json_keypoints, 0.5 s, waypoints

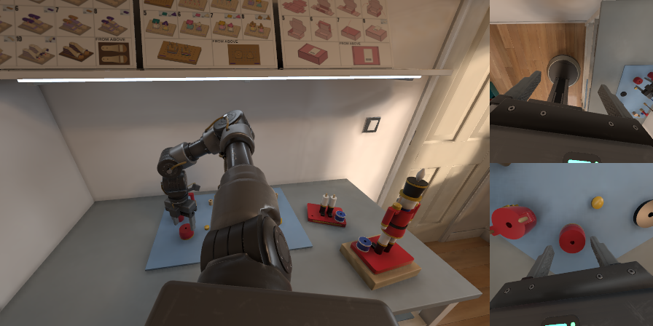R 348 -616 67, 0 0 -100, -96 27 0, 70. L 456 -24 504, 0 0 -100, 0 -100 0, 110. Base. Head -85 28. Camera 58 -91 635, 8 -88 -47, -100 -9 0
{"right": {"points": [347.7, -615.5, 187.0, 391.4, -628.3, 67.2, 304.5, -603.7, 66.9]}, "left": {"points": [456.6, -23.6, 623.6, 456.5, -88.6, 503.5, 456.3, 41.4, 503.6]}, "base": [0.0, 0.0, 0.000], "head": [-1.484, 0.485]}

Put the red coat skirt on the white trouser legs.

{"right": {"points": [345.9, -615.7, 153.2, 370.0, -622.8, 33.2, 321.6, -609.2, 33.2]}, "left": {"points": [456.3, -24.0, 623.6, 456.3, -89.0, 503.6, 456.1, 41.0, 503.7]}}
